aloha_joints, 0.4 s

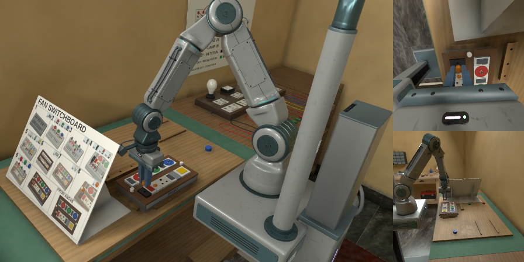R joints -4 32 44 129 -41 34 -9, 342 257 925, 0 0 -100, 100 -2 0, 14. Torso joints 563. Base. Camera -273 821 1578, 53 -69 -48, -75 -65 10
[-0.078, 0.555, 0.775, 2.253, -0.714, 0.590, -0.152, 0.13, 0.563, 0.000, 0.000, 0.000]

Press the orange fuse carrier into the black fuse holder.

[-0.103, 0.565, 0.756, 2.260, -0.735, 0.573, -0.131, 0.00, 0.563, 0.000, 0.000, 0.000]
